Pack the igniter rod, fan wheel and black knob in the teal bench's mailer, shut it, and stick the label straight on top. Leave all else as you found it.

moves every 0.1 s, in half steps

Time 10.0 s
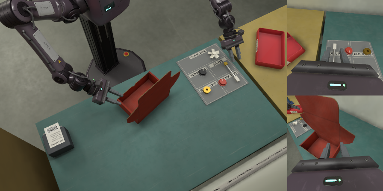C566 R471771367581557485481500402032e384668409 L627797437533563429409500457030e563726546

R498538502e502544498 L498538502e501544494
R498540502e503544496 L500540502e500544492
R498538502e503542496 L500538502e500542492
R498532502e502538500 L498530502e501538494
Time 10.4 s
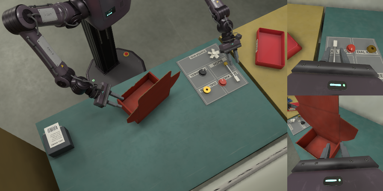C566 R471780367580557485481500402032e384677409 L627806437533563429409500458030e564735546

R498518502e501526504 L498518502e501528496
Le501514494
L498496502
hold
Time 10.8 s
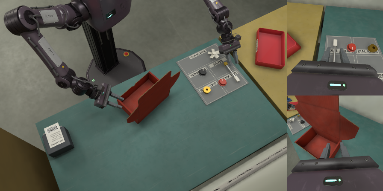C566 R471781367581557485481500402032e383680411 L627807437533563429409500457030e563739547

hold
hold
L500506500
L501514496
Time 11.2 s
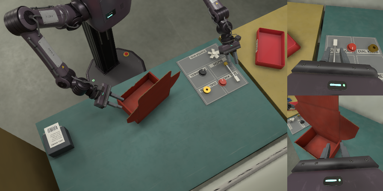C566 R471781367581557485481500402032e384680410 L627808437533563429409500457030e564739546

L502528492
L500540488502500500500
L502544488
L502542488
